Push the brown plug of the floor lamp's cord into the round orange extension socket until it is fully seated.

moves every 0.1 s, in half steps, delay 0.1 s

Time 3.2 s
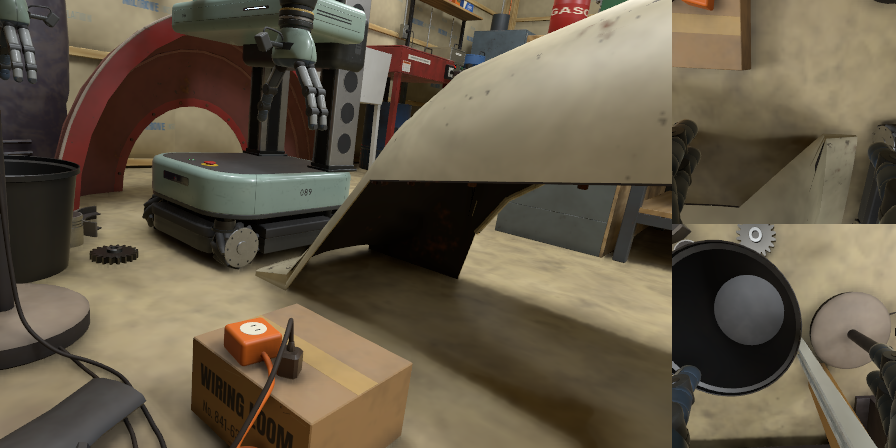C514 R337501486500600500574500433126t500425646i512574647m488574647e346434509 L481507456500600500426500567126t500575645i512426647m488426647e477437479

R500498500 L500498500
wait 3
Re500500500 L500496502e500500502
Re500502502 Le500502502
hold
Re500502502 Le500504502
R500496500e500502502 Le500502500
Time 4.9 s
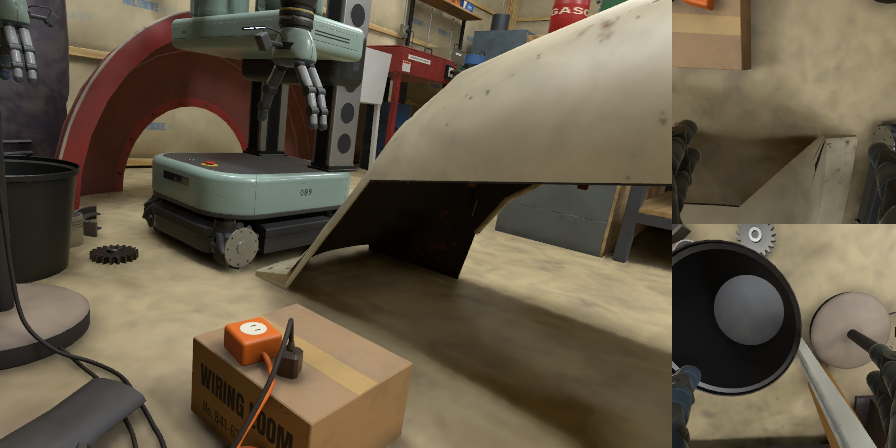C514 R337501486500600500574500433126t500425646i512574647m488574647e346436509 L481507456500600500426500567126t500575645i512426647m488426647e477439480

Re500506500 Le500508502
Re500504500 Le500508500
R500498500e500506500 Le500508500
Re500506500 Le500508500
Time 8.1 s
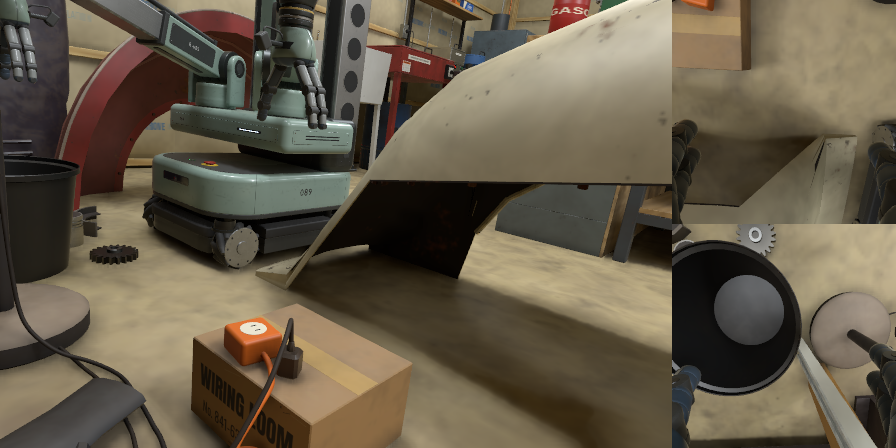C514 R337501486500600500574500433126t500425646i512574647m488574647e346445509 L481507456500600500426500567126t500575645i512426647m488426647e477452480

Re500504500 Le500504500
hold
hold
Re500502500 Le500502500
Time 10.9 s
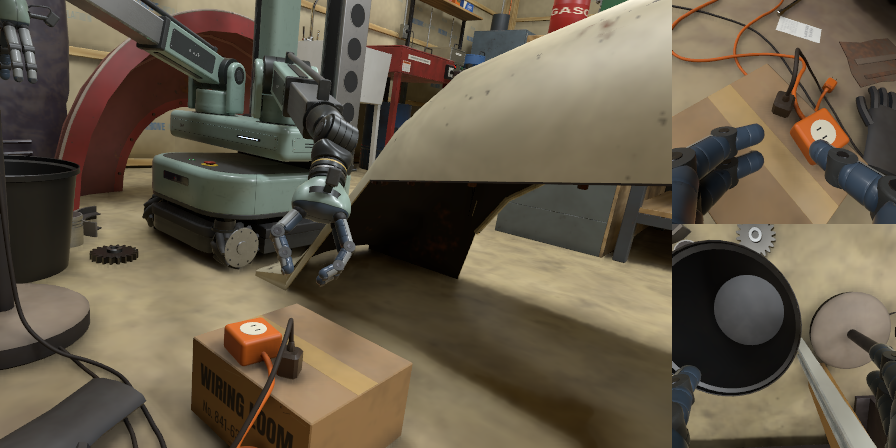C514 R337501486500600500574500433126t500425646i512574647m488574647e346446508 L498557398492573432401485495034t500527644i512477645m488477645e496508463

L500498500
hold
hold
Lt500501500
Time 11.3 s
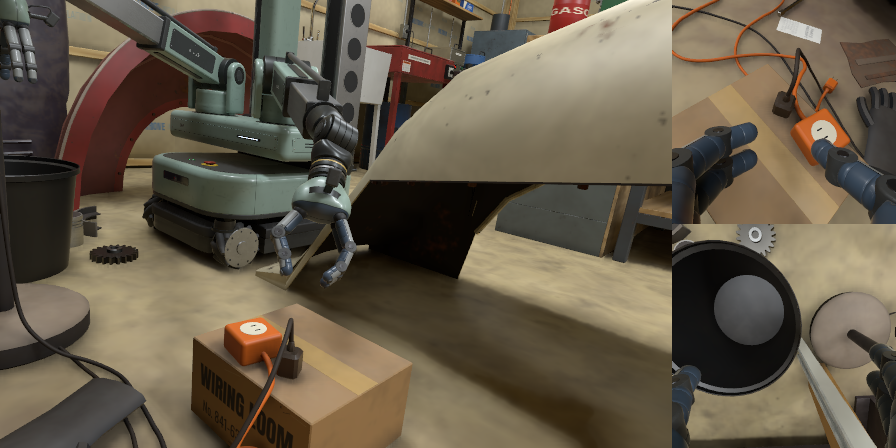C514 R337501486500600500574500433126t500425646i512574647m488574647e346446508 L498557398492573432401485495043t500531646i512471647m488471647e496508463

L498496500
L498494500
hold
L500496500
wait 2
L497506485498496500500
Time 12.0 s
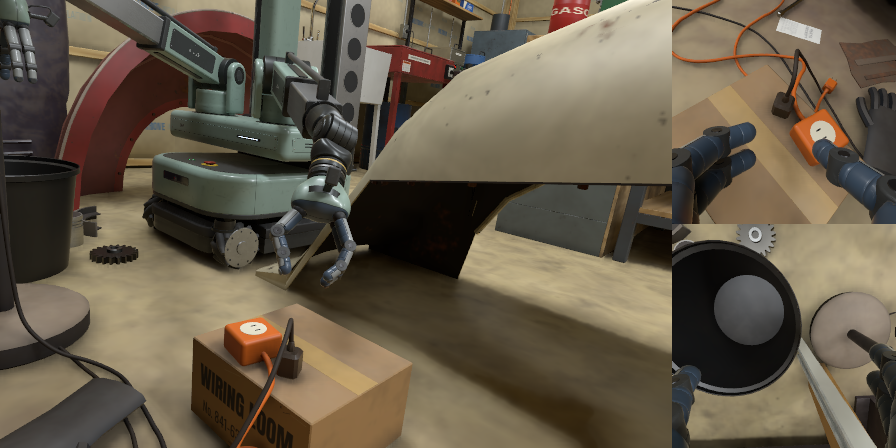C514 R337501486500600500574500433126t500425646i512574647m488574647e346446508 L498557398492573432401485495043t500531646i512470647m488470647e496507463

L492516468498492500500
L487530444496488497500
L486544430496484497500
L491556427496484497500
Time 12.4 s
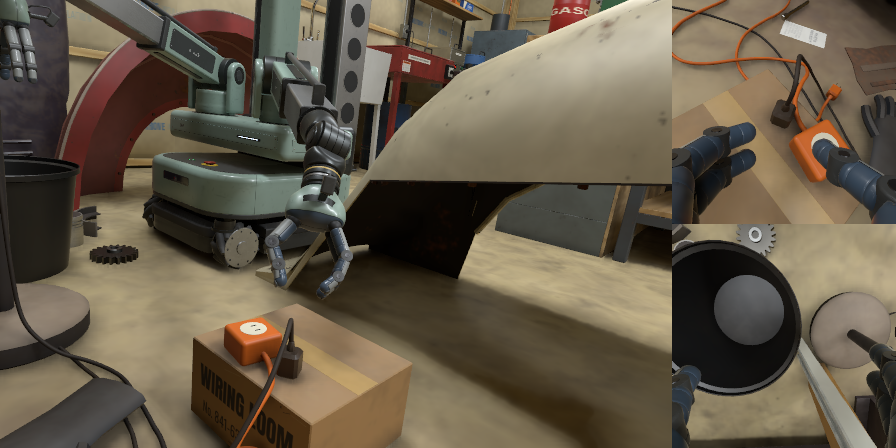C514 R337501486500600500574500433126t500425646i512574647m488574647e346446508 L497562390497572430402486489043t500531646i512470647m488470647e492512456

L496562432496488497500
L501560445
L503554456
L505542468
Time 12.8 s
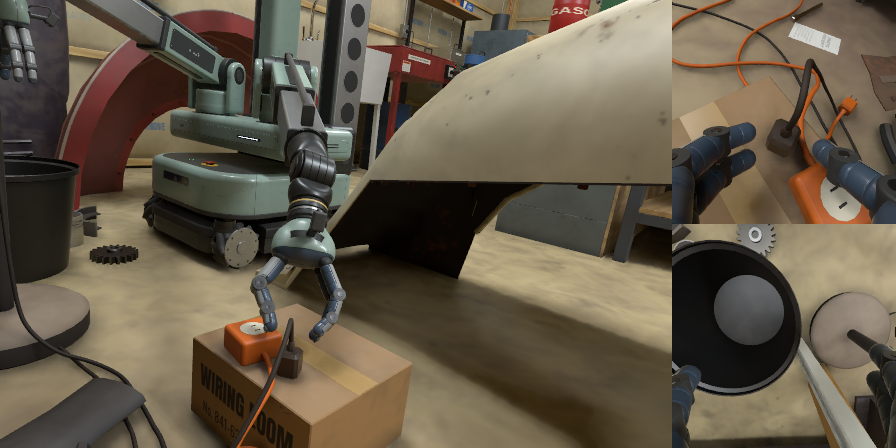C514 R337501486500600500574500433126t500425646i512574647m488574647e346446508 L496571380502571429402487484043t500531646i512470647m488470647e490520448

L503530476
L502518488
hold
hold
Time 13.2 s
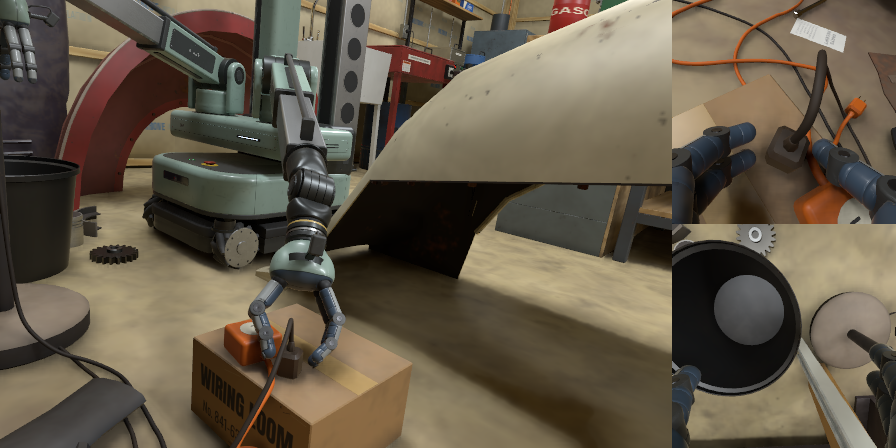C514 R337501486500600500574500433126t500425646i512574647m488574647e346446508 L497577376502571429402487484043t500531646i512470647m488470647e491526443

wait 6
Lt500495500i500505500m500505500
hold
L500498500t500495500i500505500m500505500
Lt500495500i500505500m500505500
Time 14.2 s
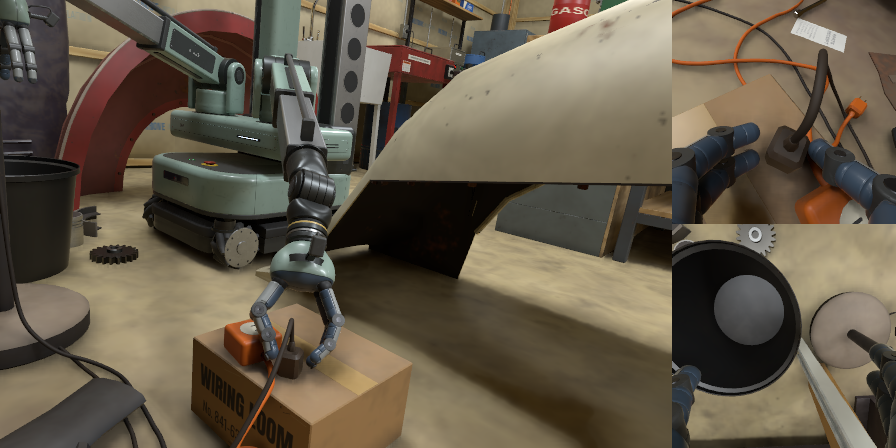C514 R337501486500600500574500433126t500425646i512574647m488574647e346446508 L497577376502571429402487484036t500527646i512474647m488474647e491526443

Lt500495500i500505500m500505500
Lt500499500i500505500m500501500
Li500505500
Li500505500
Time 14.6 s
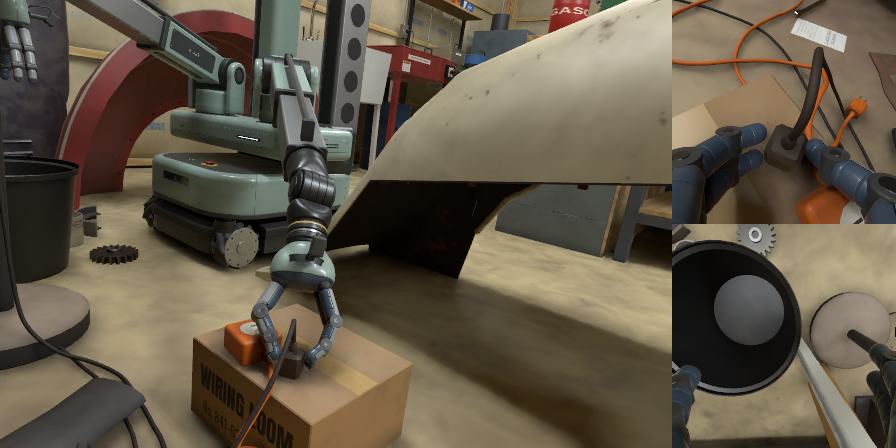C514 R337501486500600500574500433126t500425646i512574647m488574647e346446508 L497577376502571429402487484030t500525646i512479647m488476647e491526443

Li500505500
Li500505500
Li500505500
Lt500491497i500506498m500507498
Lt500474489i500517492m500519493
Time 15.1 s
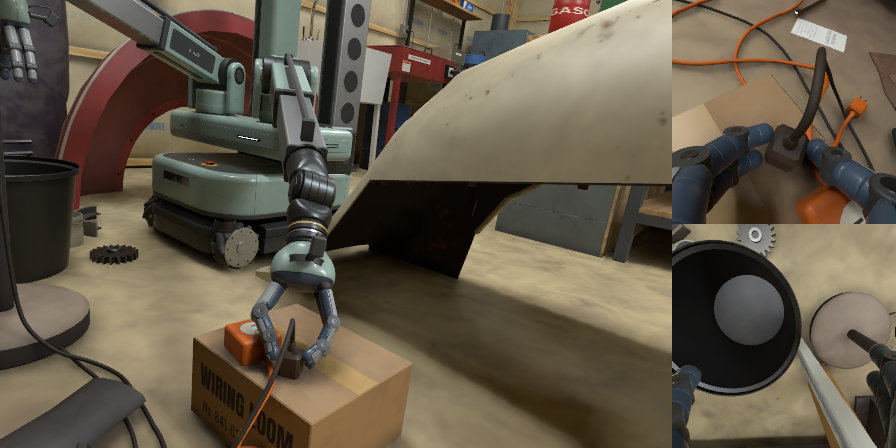C514 R337501486500600500574500433126t500425646i512574647m488574647e346446508 L497577376502571429402487484029t500526646i512484647m488476647e491526443

Lt500461479i500527485m500529487
Lt500460476i500531483m500531486
Lt500461477
Li500531483
